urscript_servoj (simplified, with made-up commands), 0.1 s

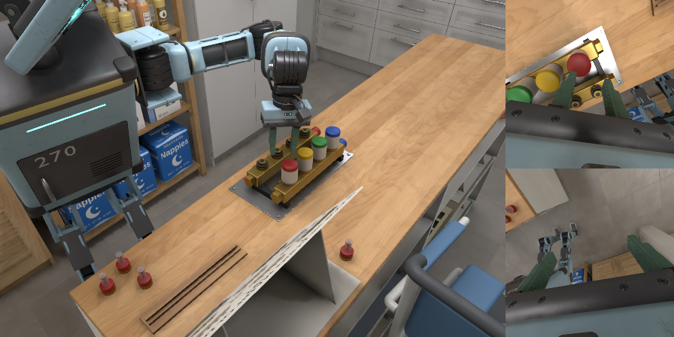R joints 39 132 6 117 -43 92 -157, 307 -394 345, 0 0 -100, 0 -100 0, 110. L joints 117 82 -82 116 -80 95 7, 403 409 165, 5 -11 -99, -48 -87 7, 40. Torso joints 441. Base. Camera 989 -93 763, -62 43 -65, 59 80 -3
right: servoj([0.6831, 2.3104, 0.1005, 2.0367, -0.7425, 1.5972, -2.7381])
right: rq_move(0)
left: servoj([2.0507, 1.4317, -1.4286, 2.0219, -1.3965, 1.6638, 0.1138])
left: rq_move(162)
set_torso([0.441])
set_base([0.000, 0.000, 0.0000])

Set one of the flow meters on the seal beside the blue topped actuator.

right: servoj([0.6811, 2.3097, 0.0998, 2.0377, -0.7434, 1.5956, -2.7377])
left: servoj([2.0986, 1.4011, -1.4967, 1.9546, -1.3938, 1.6326, 0.2337])
set_base([0.000, 0.000, 0.0001])
